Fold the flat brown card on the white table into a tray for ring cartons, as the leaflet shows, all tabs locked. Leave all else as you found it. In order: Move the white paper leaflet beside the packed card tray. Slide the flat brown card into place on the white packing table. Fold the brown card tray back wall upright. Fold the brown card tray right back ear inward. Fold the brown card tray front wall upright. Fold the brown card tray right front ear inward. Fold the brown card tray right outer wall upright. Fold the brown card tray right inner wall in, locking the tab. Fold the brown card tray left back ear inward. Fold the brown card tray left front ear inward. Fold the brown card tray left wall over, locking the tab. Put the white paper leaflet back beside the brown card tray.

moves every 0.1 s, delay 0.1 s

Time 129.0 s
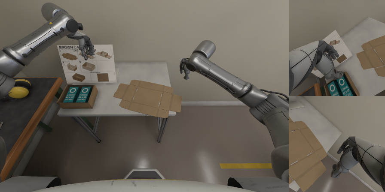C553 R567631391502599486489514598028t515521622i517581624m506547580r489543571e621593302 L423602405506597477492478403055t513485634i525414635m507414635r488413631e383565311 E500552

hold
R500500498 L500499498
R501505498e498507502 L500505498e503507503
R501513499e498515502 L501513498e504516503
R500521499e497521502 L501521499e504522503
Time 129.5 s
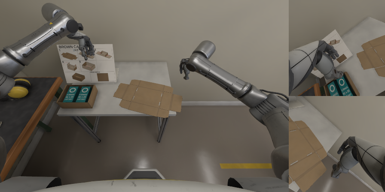C553 R567631391502599486489514598028t515521622i517581624m506547580r489543571e621592302 L423602405506597477492478403055t513485634i525414635m507414635r488413631e383563311 E500552

R500525500e497523501 L500525500e504524502
R500524499e497523501 L500524499e503524502
R500520498e498521502 L500520498e503521502
R500519498e498520502 L500518498e503521503
R501520498e498521502 L501519498e503521503
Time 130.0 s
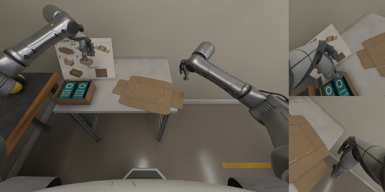C553 R567632391502599486489514598028t515521622i517581624m506547580r489543571e621593301 L423604405506597477492478403055t513485634i525414635m507414635r488413631e383564311 E500552

R501517499e498520503 L501517498e503520503
R500509499e498514503 L500510499e503514503
R500501499 Le504506504
hold
hold
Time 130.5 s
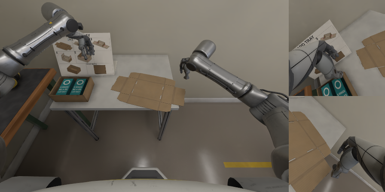C553 R567630391502599486489514598028t515521622i517581624m506547580r489543571e621593301 L423602405506597477492478403055t513485634i525414635m507414635r488413631e383564311 E500552

R500500499
hold
Li500498501m500501500
Lt499506501i498492502m499510497r500507498
Lt497514501i495483501m499531477r499528486
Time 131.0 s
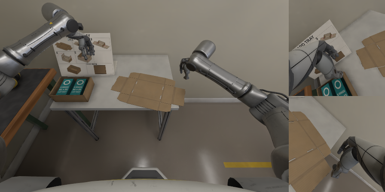C553 R567631391502599486489514598028t515521622i517581624m506547580r489543571e621593301 L423602405506597477492478403056t513485634i525412636m507414635r488413631e383565311 E500552

Lt497521500i494482500m500537456r500541465
Lt497518498i494483497m500525457r501535450
Lt499511498i498490498m501510472r502515458
Li498495499r501503475
Lm501501493r500500491
